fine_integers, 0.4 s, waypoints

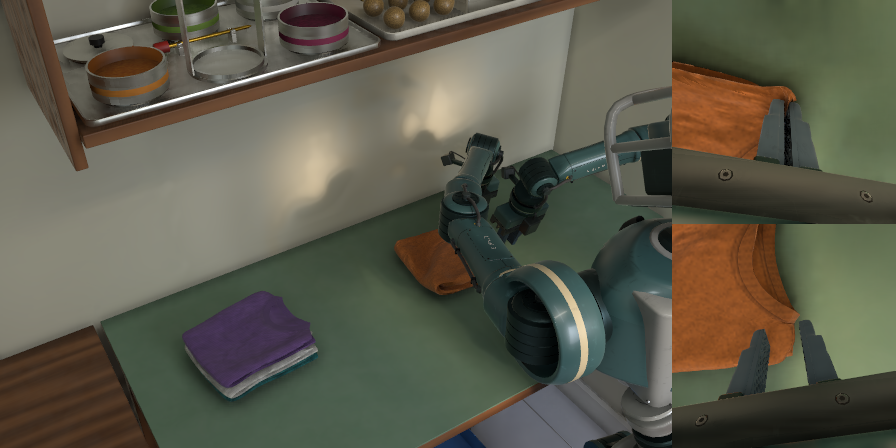R 479 -9 64, 29 7 -95, 16 -99 -2, 29. L 618 11 31, 13 8 -99, 14 -99 -6, 3. Base. Camera -595 775 1075, 76 -28 -59, -37 -93 -4
47916,-876,6404,-30524,-2416,-4668,2871,61777,1054,3139,-30605,-2138,-2019,281,0,0,0

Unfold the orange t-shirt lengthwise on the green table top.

47759,-527,5600,-30602,-2440,-4657,2871,61779,1052,3128,-30610,-2137,-2024,538,2,15,1
